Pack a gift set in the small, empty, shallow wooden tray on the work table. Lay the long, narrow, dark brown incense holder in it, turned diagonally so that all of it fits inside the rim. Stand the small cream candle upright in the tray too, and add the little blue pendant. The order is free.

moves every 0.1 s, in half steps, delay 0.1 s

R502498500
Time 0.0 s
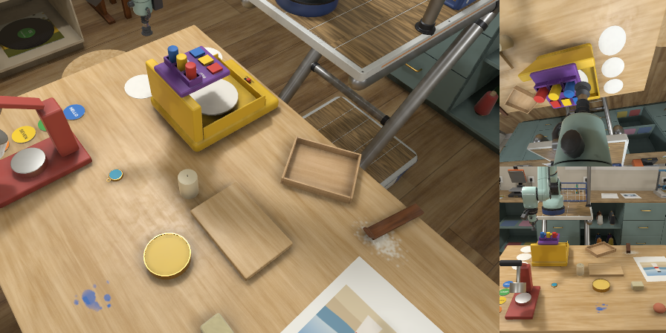C554 R450639445500600500437500577040e501513466

R501502496
R498508487
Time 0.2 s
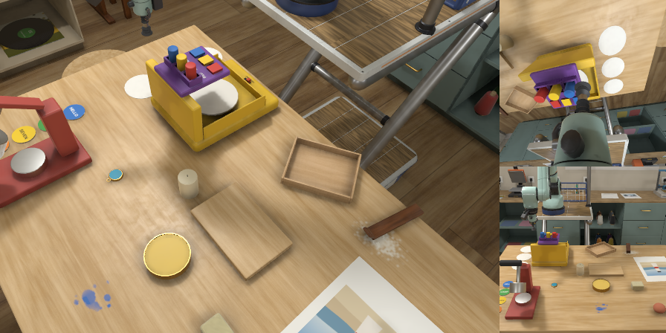C554 R450639444500600500437500577040e501513466

R491518470
R485530450
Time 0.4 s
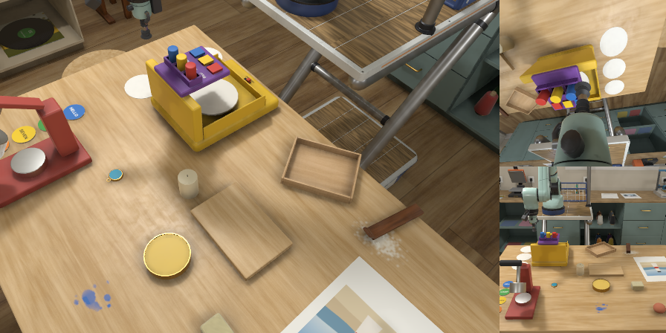C554 R450640442500600500437500578040e500514464

R481540438
R477546429
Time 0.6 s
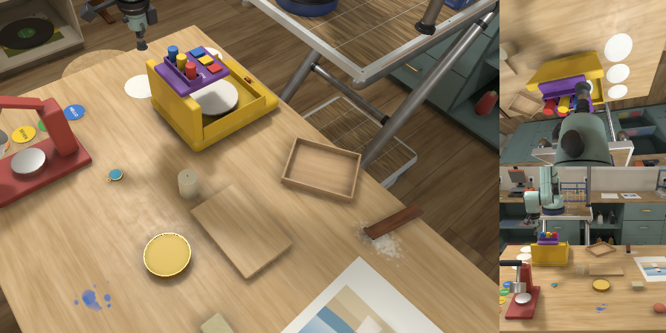C554 R447645436500600500437500578040e498517460

R475550424
R476550422
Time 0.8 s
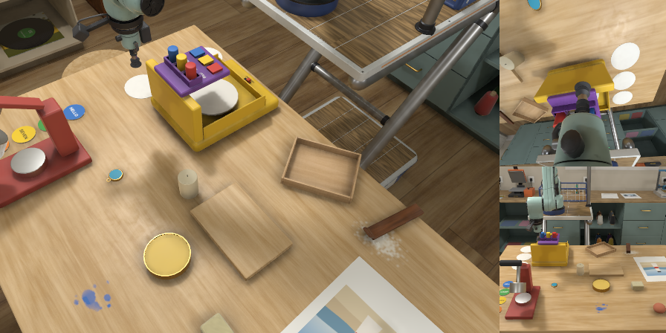C554 R444650427500600500437500578040e494523454

R478550423
R475550424
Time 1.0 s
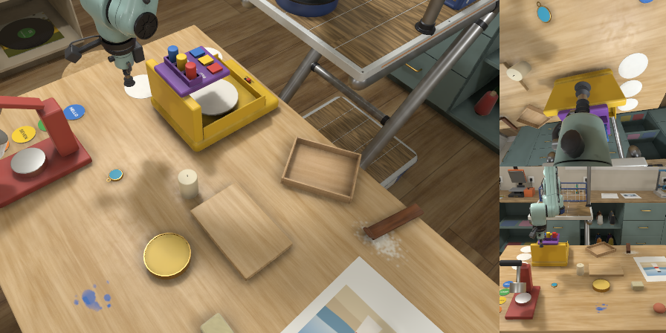C554 R441656418501600500437500578040e491529448

R475552424
R477554427
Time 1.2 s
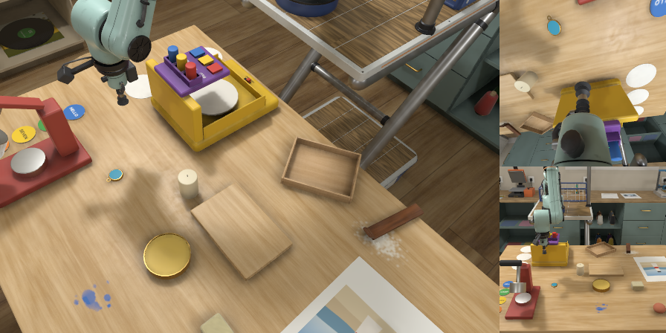C554 R438662410500600501437500578040e488537442

R479558429
R478562431
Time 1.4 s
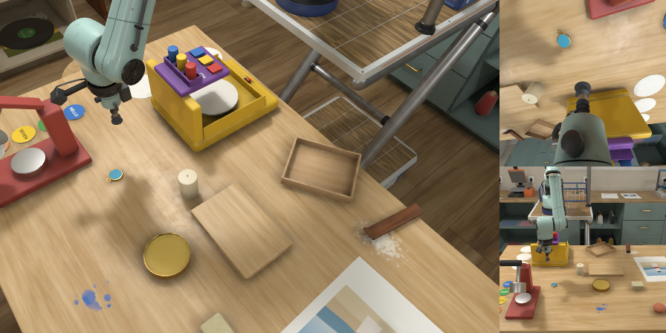C554 R435669402501600500437500578040e485545437

R480564441
R486564457
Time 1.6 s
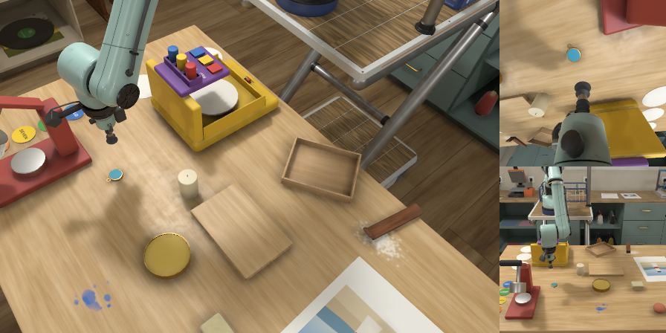C554 R433676394501600501437500578040e483554432

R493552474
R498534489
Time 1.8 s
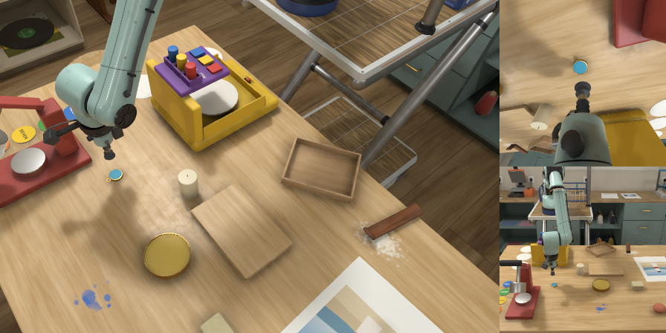C554 R431684390501600501437500578040e481562429

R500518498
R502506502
